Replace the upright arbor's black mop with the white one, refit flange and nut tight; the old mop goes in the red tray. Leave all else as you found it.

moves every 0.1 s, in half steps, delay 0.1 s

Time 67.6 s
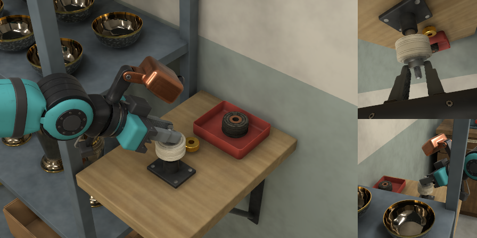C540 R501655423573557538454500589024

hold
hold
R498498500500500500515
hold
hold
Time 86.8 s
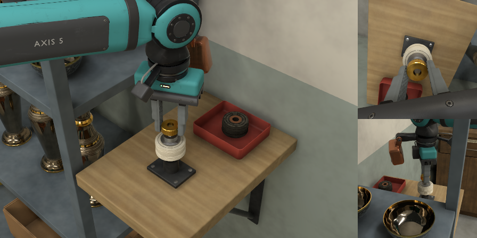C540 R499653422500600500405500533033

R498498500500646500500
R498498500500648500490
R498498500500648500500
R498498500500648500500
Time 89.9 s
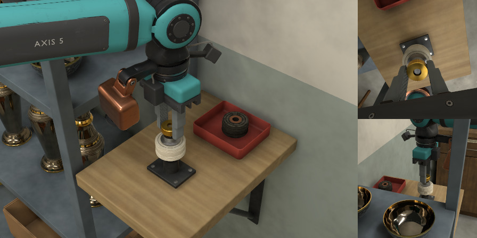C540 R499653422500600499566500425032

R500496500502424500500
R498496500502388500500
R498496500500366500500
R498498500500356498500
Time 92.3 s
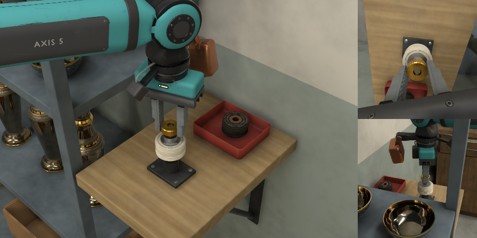C540 R499653422500600500412500547033

R498498500500648500490
R498498500500650500500
R498498500500650500500
R498498500500648500500
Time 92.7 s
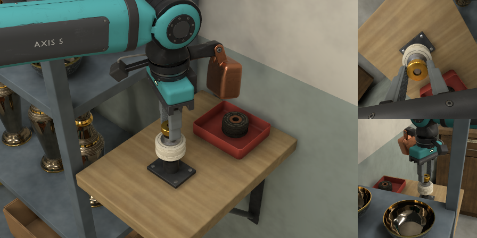C540 R499653422500600500473500596033

R498498500500648500500
R498498500500648500500
R498498500500650500500
R498498500500650500500
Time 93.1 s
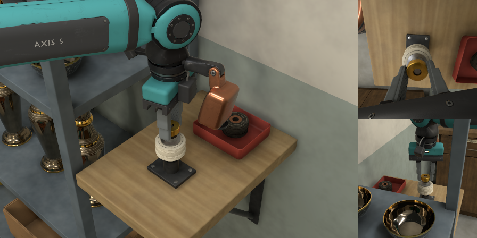C540 R499654422500600500553500585033

R498498500500648500500
R498498500500648500500
R498498500500648500500
R498498500500650500500
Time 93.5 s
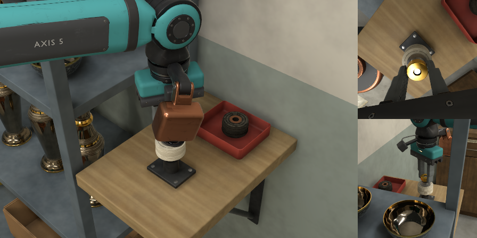C540 R499654422500600500598500518033

R498498500500644500500
R498498500500618500500
R498496500500586500500
R498496500500550500500
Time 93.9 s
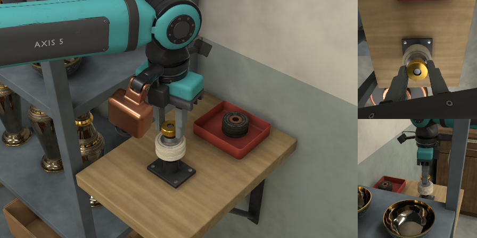C540 R499654422500600500581500442033

hold
hold
hold
hold
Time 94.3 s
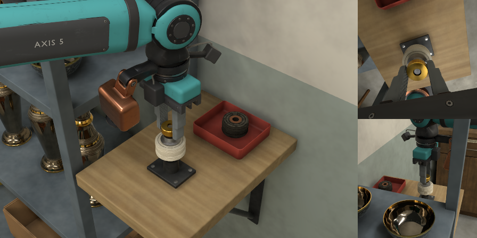C540 R499654422500600500567500426033

R498496500500464500510
R498496500500424500508
R498498500500386500500
R498498500500366500500
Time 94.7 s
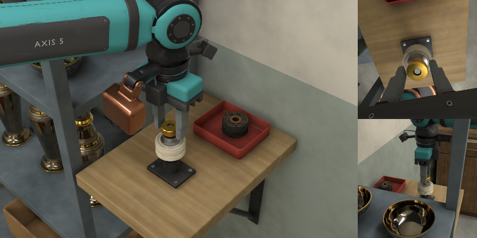C540 R499653422500600500587500450041

R498498500500356498500
R498498500500352498500
R498498500500352498500
R498498500500352500500
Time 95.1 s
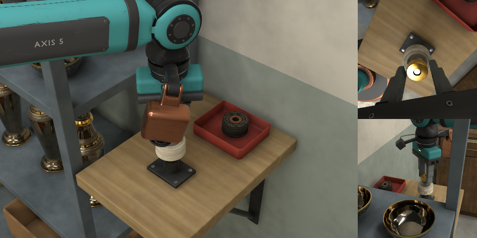C540 R499654422500600500598500518041

R498498500500352500500
R498498500500352500500
R498496500500352500500
R496496500500352500500
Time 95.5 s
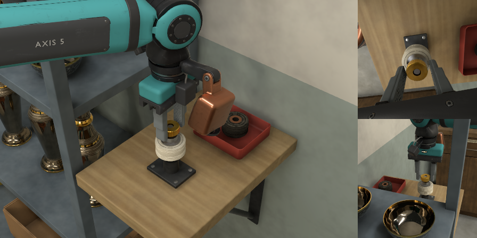C540 R499654422500600500553500585041

R498496500500350498500
R496498500502350498500
R498498500502350500500
R498498498500352500500
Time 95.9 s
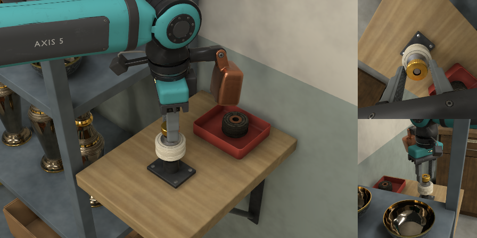C540 R499654422500600500473500596041

R498498498500352500500
R498498500500356500500
R498498500500382500500
R498498500500420500485
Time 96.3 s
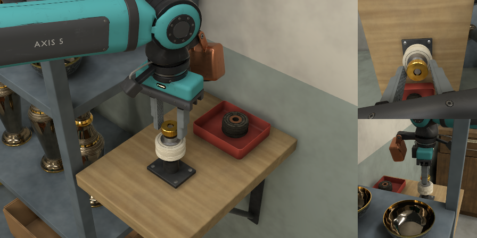C540 R499654422500600500411500546041

R498498500502488500500
R498496500502550500500
R498498500502604500500
R498498500500632500500
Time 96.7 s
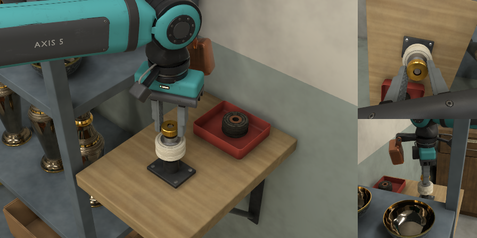C540 R499654422500600500408500539033

R498498500500644500500
R498498500500648500490
R498498500500648500500
R498498500500648500500
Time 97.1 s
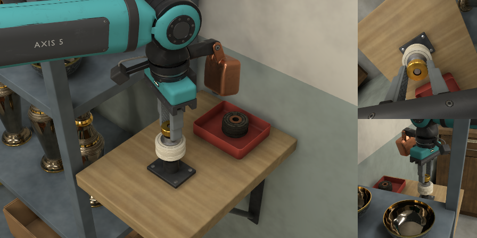C540 R499654422500600500464500593033

R496498500500648500500
R496498500500650500500
R496498500500650500500
R498498500500650500500
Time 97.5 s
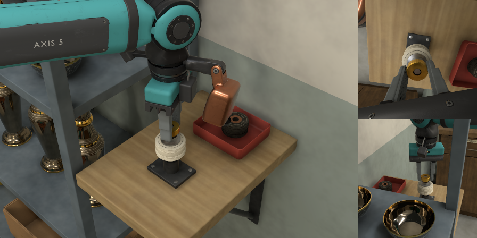C540 R499654422500600500544500590033

R498496500502648500500
R498496500502648500500
R498496502502648500500
R498496502500648500500
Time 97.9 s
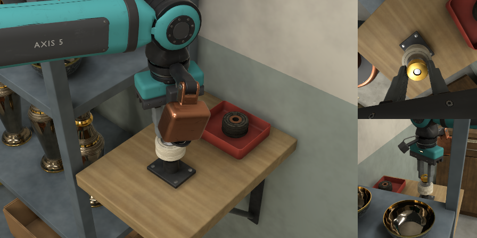C540 R499654422500600500598500517033

R498496502500648500500
R498496502500644500500
R498496502502620500500
R498496500502588500500
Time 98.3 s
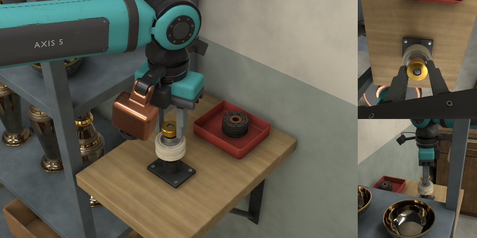C540 R499654422500600500586500449033

R498496500502550500500
hold
hold
hold
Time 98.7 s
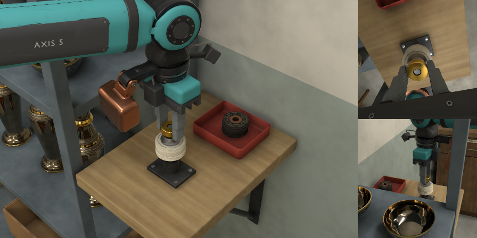C540 R499654422500600500567500426033

hold
R500496502500464500510
R500496502500426500508
R498498500500386500500
R498498500500366500500
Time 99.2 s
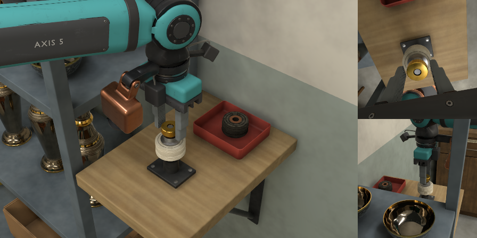C540 R499654422500600500577500436041

R496498498500356500500
R498498500500352498500
R498498500500352498500
R498498500500352498500
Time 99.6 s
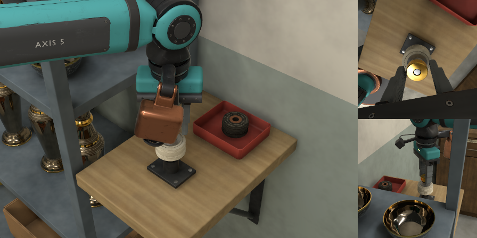C540 R499654422500600500600500508041

R498498500500352500500
R498498500500350500500
R498498500500350500500
R496496500500350498500
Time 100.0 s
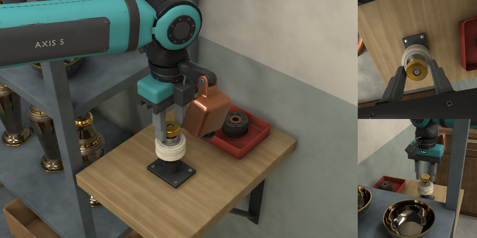C540 R499654422500600500562500579041

R496496500500352498500
R496496500500352500500
R498498500500352500500
R498498500500352500500
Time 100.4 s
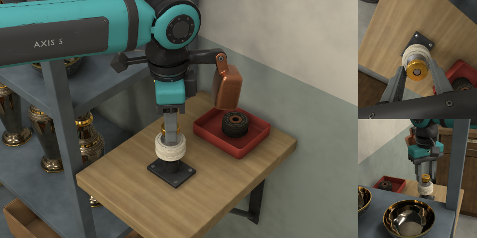C540 R499654422500600500483500599041

R498498498502352500500
R498498498502356500500
R498498498500382500500
R498498500500420500485
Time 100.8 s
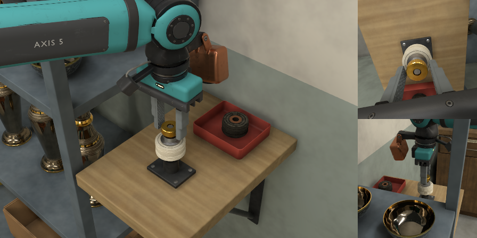C540 R499654422500600500416500554041

R498498500500488500500
R498498500500550500500
R498498500500602500500
R498498500500630500500
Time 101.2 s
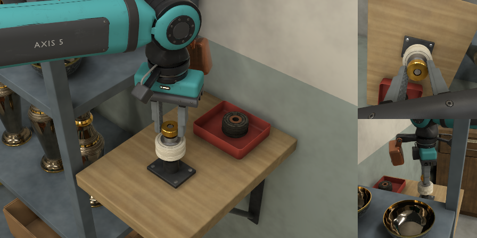C540 R499654422500600500406500533033

R498498500500644500490
R498498500500648500500
R498498500500650500500
R498498500500650500500
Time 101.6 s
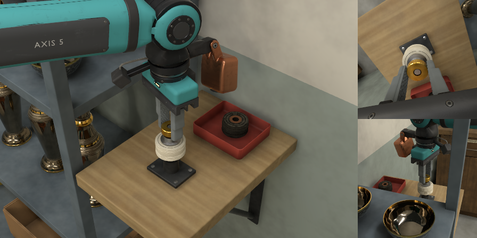C540 R499654422500600500454500589033

R498498500500648500500
R498498500500648500500
R498498500500648500500
R498498500500648500500
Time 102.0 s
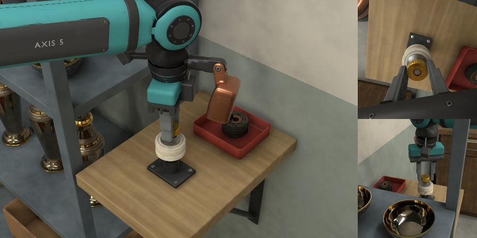C540 R499654422500600500535500594033

R498498500500648500500
R498498500500650500500
R498498500500650500500
R498498500500650500500
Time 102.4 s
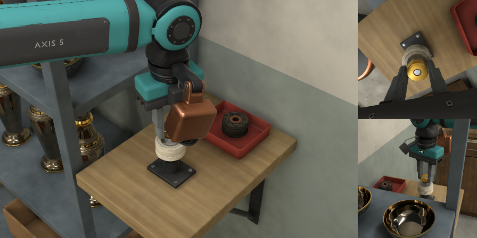C540 R499654422500600500593500538033

R498498500500648500500
R498496500500644500500
R498496500500618500500
R498496500500586500500
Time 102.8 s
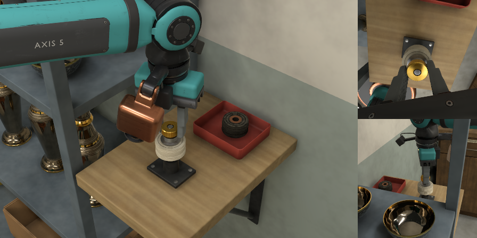C540 R499654422500600500590500457033

R498496500500550500500
hold
hold
hold
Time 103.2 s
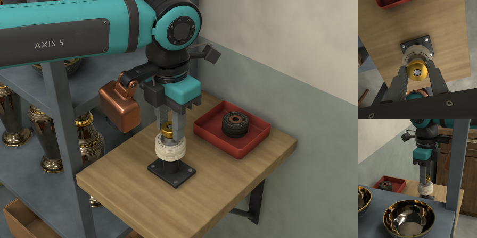C540 R499654422500600500567500426033

hold
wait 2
R498496500500464500510
R498496500500424500508
R498496500500386500500
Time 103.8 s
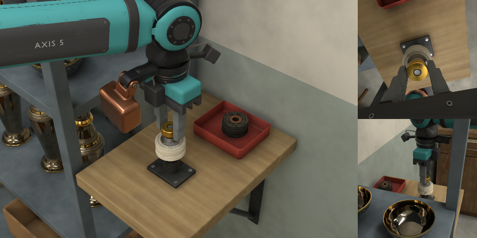C540 R499654422500600500572500431043

R498498500500366498500
R498498500500356498500
R498498500500352498500
R498498500500352500500
